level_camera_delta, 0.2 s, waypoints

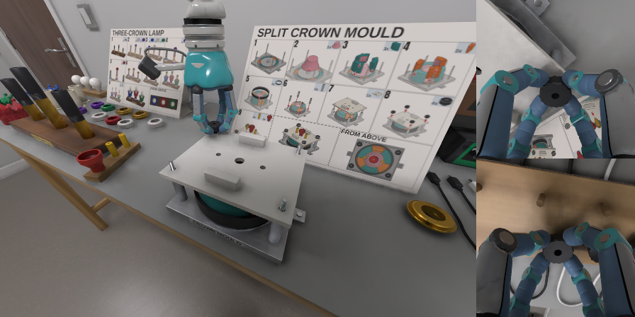R 750 218 -105, 0 100 -1, 54 -1 -84, 22, tips 0 -16 122, 18 0 122, 0 20 123, -16 0 122. L -48 146 295, 1 100 0, -91 1 42, 22, tips 0 18 123, 18 0 123, 0 -17 123, -17 0 123. Base. Head 0 38. Camera 250, 0 62 79, 100 0 0

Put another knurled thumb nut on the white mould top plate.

R501480513500498500486t500515492i477500487m500476487r521500488 L500499500500500500485t500483491i477500487m500524486r522500487 B500500500
